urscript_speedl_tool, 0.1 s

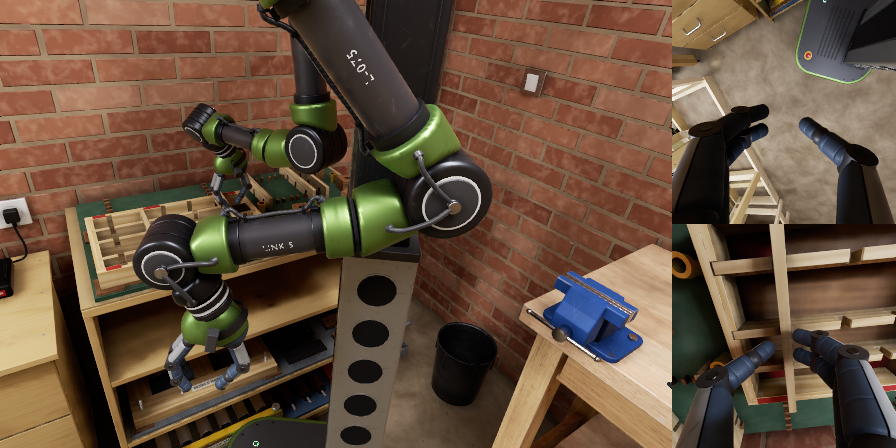R -256 556 1078, -4 100 -2, -85 -4 -53, 19, tips 0 -19 145, 12 17 147, -12 17 146. L -164 543 455, -21 98 -2, 97 21 9, 32, tips 0 25 145, 12 -24 146, -12 -24 146. Base. Camera 1513, 3 49 87, 100 -7 0

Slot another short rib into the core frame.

speedl(in_tool([-0.001, -0.018, 0.010, 0.11, 0.01, -0.01]), a=5) # right
rq_move(211) # right
set_thumb([0.000, 0.000, 0.000]) # right
set_index([0.000, 0.000, 0.000]) # right
set_middle([0.000, 0.000, 0.000]) # right
speedl(in_tool([-0.004, 0.002, 0.000, 0.00, 0.00, 0.00]), a=5) # left
rq_move(190) # left
set_thumb([0.000, 0.000, 0.000]) # left
set_index([0.000, 0.000, 0.000]) # left
set_middle([0.000, 0.000, 0.000]) # left
set_base([0.000, 0.000, 0.00])
